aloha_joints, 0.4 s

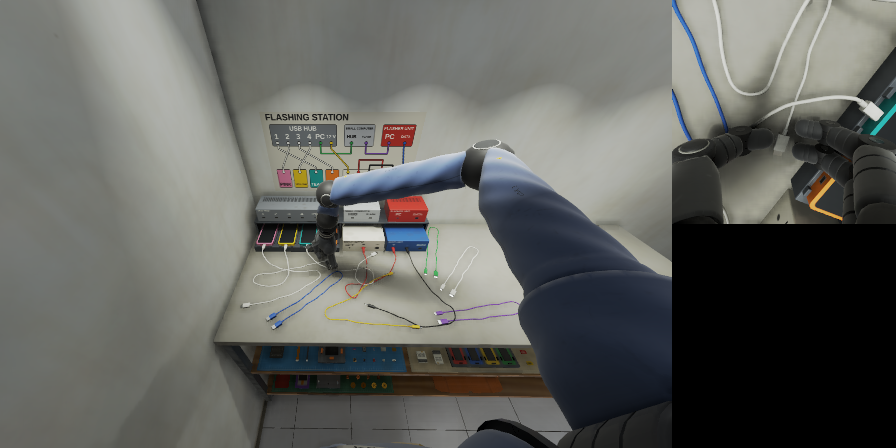R joints 89 27 -109 98 -65 -11 139, 781 -65 13, 14 5 -99, 92 37 15, 23, tips 0 -24 159, 15 22 160, -15 21 160. Torso joints 754. Base. Camera 142 -18 759, 75 -11 -65, -15 -99 0
[1.548, 0.469, -1.907, 1.718, -1.137, -0.188, 2.418, 0.15, 0.000, -0.024, 0.159, 0.015, 0.022, 0.160, -0.015, 0.021, 0.160, 0.754, 0.000, 0.000, 0.000]

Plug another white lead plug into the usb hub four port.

[1.538, 0.435, -1.887, 1.692, -1.186, -0.167, 2.545, 0.15, 0.000, -0.024, 0.159, 0.015, 0.022, 0.160, -0.015, 0.023, 0.160, 0.754, 0.000, 0.000, 0.000]
